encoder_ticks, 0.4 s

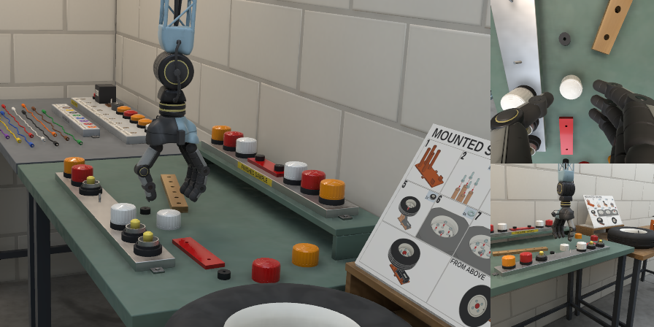R joints 7 73 1 110 19 -3 -11, 567 -62 937, 0 -1 -100, 97 -26 0, 69, tips 0 -47 175, 30 45 178, 0 45 178, -30 45 178. Torso joints 934. Camera -478 -1518 1448, 64 73 -24, 76 -65 5
2131,2882,2055,3295,2259,2014,1926,69,0,-47,175,30,45,178,0,45,178,-30,45,178,934

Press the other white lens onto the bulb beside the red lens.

2135,2919,2059,3271,2253,2000,1923,69,0,-47,175,30,46,178,0,45,178,-30,45,178,934
